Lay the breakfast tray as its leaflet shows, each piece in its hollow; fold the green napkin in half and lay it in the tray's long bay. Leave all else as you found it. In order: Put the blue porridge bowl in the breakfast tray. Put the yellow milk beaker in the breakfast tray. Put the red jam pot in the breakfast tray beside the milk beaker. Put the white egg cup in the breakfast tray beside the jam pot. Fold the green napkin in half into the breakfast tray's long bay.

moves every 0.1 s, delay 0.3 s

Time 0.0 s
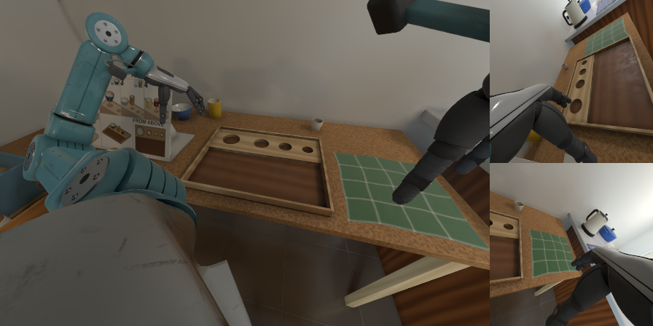C542 R555535284500600500589500546096t515488623i521606624m504606625e569493208 L452556367500600500411500454096t515512623i521394624m504394625e402557316 E563542

hold
R500498500 L500498500
R499492499e499495500 L499493500e502498504
R498485499e497489499 L499486499e502494506
R498479499501500499500e494483497 L498480499500500499500e501488506
R499475500e493482497 L499476499e502485509
R500475500e493482497 L500475500e503484509
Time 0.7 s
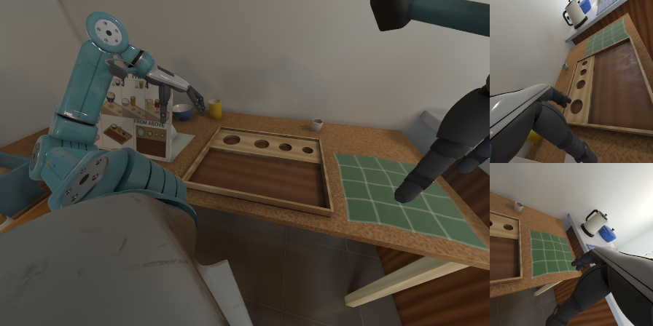C542 R555534284500600500589500546096t515488623i521606624m504606625e569493209 L452556367500600500411500454096t515512623i521394624m504394625e403558317 E563542

R499478500e493482498 L500477500e502484507
R499481500e494482498 L499481500e500484504
R500479500e494481497 L500480500e500482504
R501478500e494480497 L501478500e500481504
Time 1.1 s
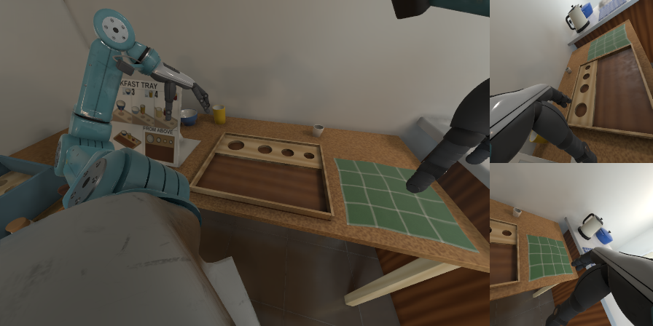C542 R559532286501600501589499546096t515488623i521606624m504606625e571495210 L457554369501600500411501454096t515512623i521394624m504394625e408561323 E563542

R501479500e494480497 L501478500e500481504
R500480500e494480497 L500479500e500481503
R500479500e493480497 L500479500e501481503
R501480500e494481498 L500479500e501482504
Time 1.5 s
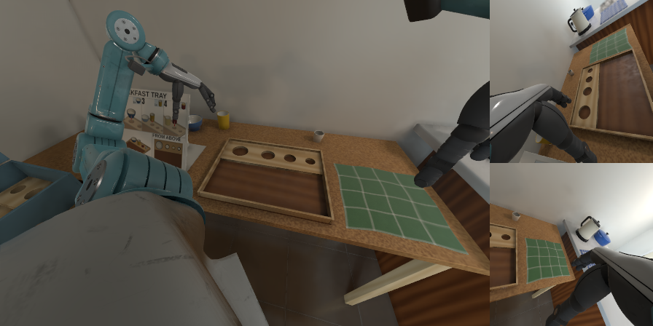C542 R563533288501600501589499546096t515488623i521606624m504606625e573497211 L461555372501600500411501454096t515512623i521394624m504394625e413563327 E563542

R501481500e494482498 L501480501e502483504
R501481501e495482498 L501481501e502484504
R501481501e495482499 L501481500e503483504
R501483500e496482499 L501483500e503484503
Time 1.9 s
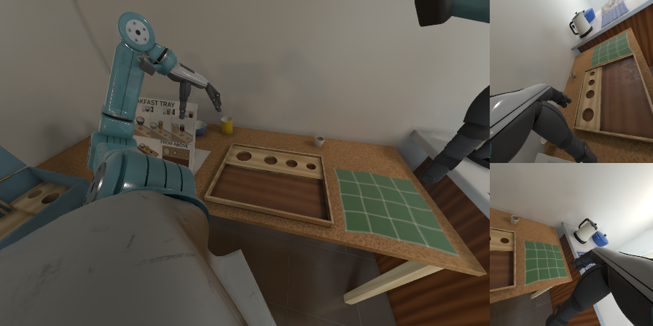C542 R567534290501600501589499546096t515488623i521606624m504606625e574498212 L465555374501600500411501454096t515512623i521394624m504394625e417565331 E563542

R501489500499500501500e497485499 L501488500500500501500e503488502
R502496501e499493500 L501494501e504496502
Le505501503
hold
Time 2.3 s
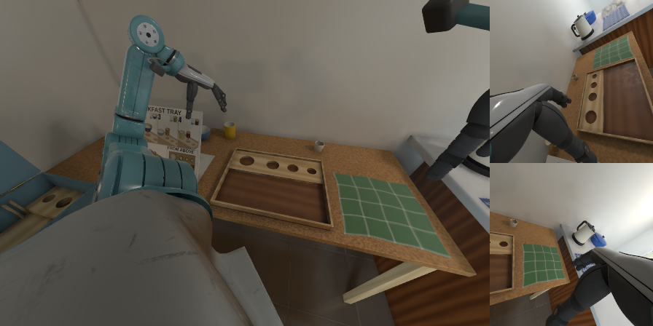C542 R571535292501600501589499546096t515488623i521606624m504606625e576499213 L469557376501600500411501454096t515512623i521394624m504394625e422567334 E563542

hold
hold
hold
L500500500
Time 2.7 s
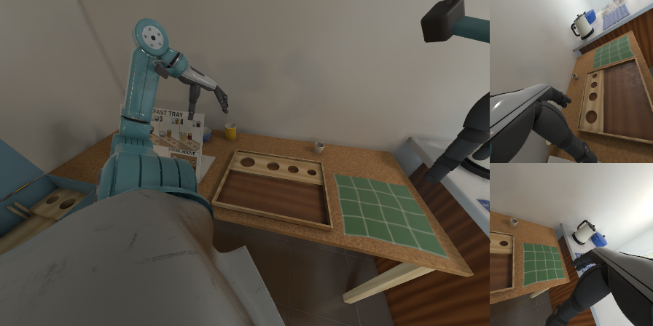C542 R572537293500600500589500546096t515488623i521606624m504606625e576499213 L470558376500600500411500454096t515512623i521394624m504394625e424568335 E563542

L501501500
L503501500
L506502500499501499500
L509502500498501498500e506503503
L512503500497501498500e509505505
